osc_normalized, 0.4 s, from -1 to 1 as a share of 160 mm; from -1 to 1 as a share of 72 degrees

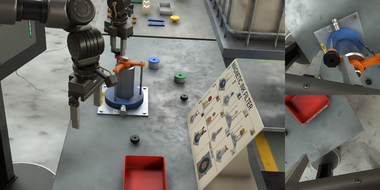R 563 -266 283, 0 0 -100, 0 -100 0, 110. L 400 274 200, 0 0 -100, 97 -26 0, 38. Base. Camera 1044 -1108 947, -30 79 -53, 92 39 5

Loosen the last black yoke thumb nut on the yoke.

[0.000, 0.000, 0.000, 0.000, 0.000, 0.000, -1.00, -0.001, 0.003, -0.002, -0.002, -0.004, 0.028, 1.00, 0.000, 0.000, 0.000]
